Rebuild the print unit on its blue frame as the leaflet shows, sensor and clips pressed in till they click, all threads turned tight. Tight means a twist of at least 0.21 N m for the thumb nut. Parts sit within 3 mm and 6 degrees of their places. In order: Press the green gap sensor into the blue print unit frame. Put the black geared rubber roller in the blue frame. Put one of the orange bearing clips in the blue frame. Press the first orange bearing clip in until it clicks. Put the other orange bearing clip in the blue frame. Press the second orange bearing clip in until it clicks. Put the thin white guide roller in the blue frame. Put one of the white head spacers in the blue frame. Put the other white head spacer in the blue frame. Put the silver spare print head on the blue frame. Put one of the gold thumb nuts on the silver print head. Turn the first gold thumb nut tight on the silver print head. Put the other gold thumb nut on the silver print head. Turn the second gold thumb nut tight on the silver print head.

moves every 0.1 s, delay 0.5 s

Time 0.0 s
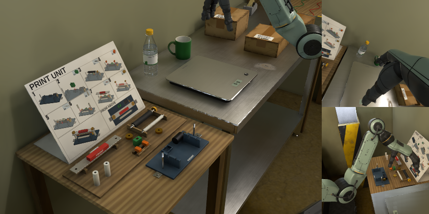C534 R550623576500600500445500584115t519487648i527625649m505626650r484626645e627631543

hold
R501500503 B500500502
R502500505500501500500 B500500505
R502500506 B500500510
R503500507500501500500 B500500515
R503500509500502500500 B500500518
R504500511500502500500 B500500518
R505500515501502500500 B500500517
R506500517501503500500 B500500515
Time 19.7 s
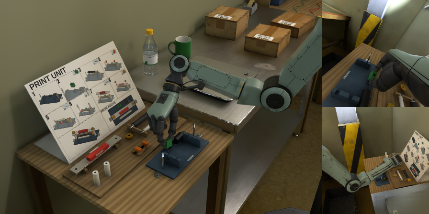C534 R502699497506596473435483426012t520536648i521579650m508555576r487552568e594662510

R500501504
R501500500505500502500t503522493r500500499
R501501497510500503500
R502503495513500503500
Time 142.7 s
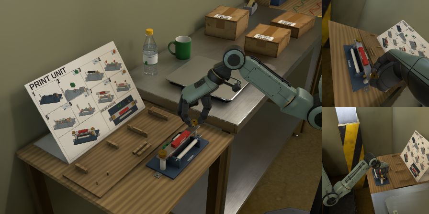C534 R527690512499600500400499491019t519537648i531574650m508575650r487551568e630671496

R500502500
R500502500
R500502500500501500500
R499501500500507500500
R499501500500514500500
R499501500500516500500
R500500500500517500500
R500500500500517500500
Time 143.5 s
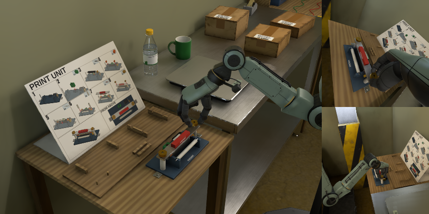C534 R527690512499600500400499491019t519536648i531574650m508575650r487551568e630671496

R499501500500517500500
R499500500500517500500
R500500500500515500500t501509498i500497499m500496499
R499500500501509500500t500503500i500499500m500499500
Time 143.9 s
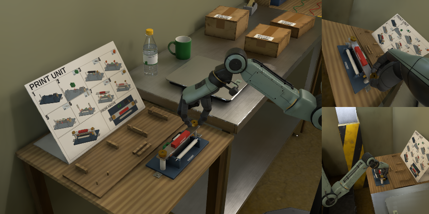C534 R527690512499600500400499508019t519536648i530573650m508575650r487551568e632671495

Rt500499500i500501500m500500499
R500500500500500500500m500501500
Rt501500500i500502500
Rt501499500m500501500
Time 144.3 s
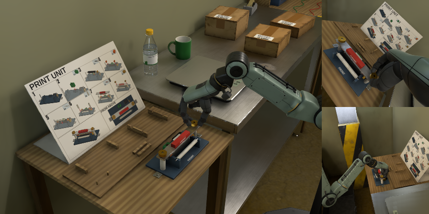C534 R527690512499600500406499534019t519536648i530573650m508575650r487551568e633671495

Rt501497500i500503500m500503500
Rt501495500i500506500m500505500r500499503
Rt500497500r500498507
Rt500499500m500503500r500497508
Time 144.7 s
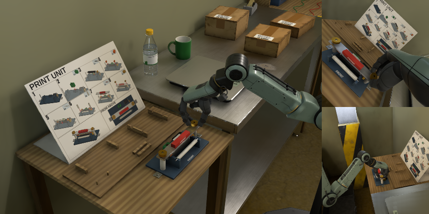C534 R527690512499600500409499542022t518534649i531574650m508576650r487551568e633671495

Rr500499507
Ri500501500r500499505
Rr500500503
R499500500r500500502
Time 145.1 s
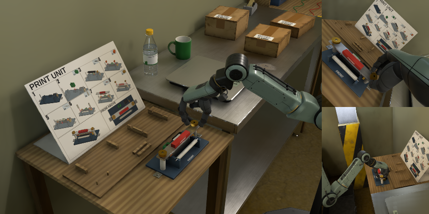C534 R527690512499600500409499542030t519530649i531579650m508580650r487551569e633671495

R495501502
R491501504499500499500
R489501499
R487501494
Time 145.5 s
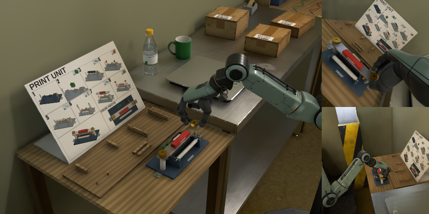C534 R527690512499600500409499542033t519530649i531582650m508582650r487548578e633671495

R484500496t502506499
R483500501t502510499
R486500509t501512498
R491500515t498513498
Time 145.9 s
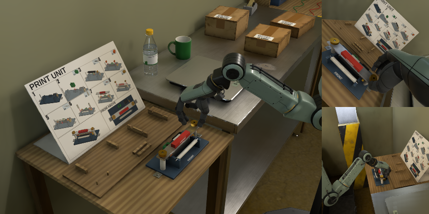C534 R524691513500600499409500542037t519526649i531582650m508582650r487548580e631671495

R498500518t495510498
R506500517t492505499
R513500511t493500500
R516500505t495496501
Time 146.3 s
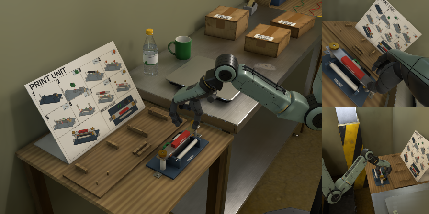C534 R518691511501600499409501541038t523525649i531582650m508582650r487548580e625671496

R515500498t498494501
R514501491t499491502
R509501486t501489502
R503501483500500500500t504488503
